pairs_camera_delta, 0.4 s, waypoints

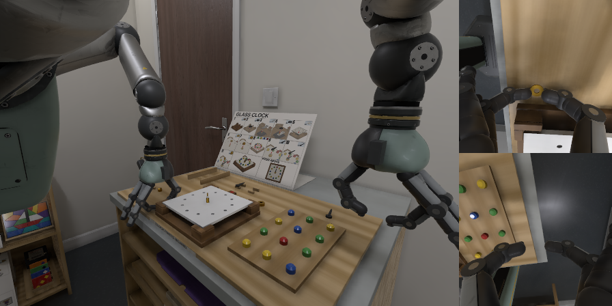R 231 106 345, -1 98 22, 64 17 -75, 26, tips 0 -23 129, 23 102 129, 0 20 130, -23 102 129. L -198 158 620, 0 98 21, 70 -15 70, 12, tips 0 17 129, 23 -90 139, 0 -13 130, -23 -90 139. Base. Camera 303, 0 -98 -22

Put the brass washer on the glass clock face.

R: position x=+0 y=+0 z=+0 thumb thumb_x=+0 thumb_y=+0 thumb_z=+0 index index_x=+0 index_y=-1 index_z=+0 middle middle_x=+0 middle_y=+0 middle_z=+0 ring ring_x=+0 ring_y=-1 ring_z=+0 | L: position x=+17 y=-43 z=-13 grip=-12 thumb thumb_x=+0 thumb_y=-2 thumb_z=-2 index index_x=+0 index_y=+8 index_z=+4 middle middle_x=+0 middle_y=+6 middle_z=-3 ring ring_x=+0 ring_y=+4 ring_z=+3 | base forward=+0 left=+0 turn_left=+0.0
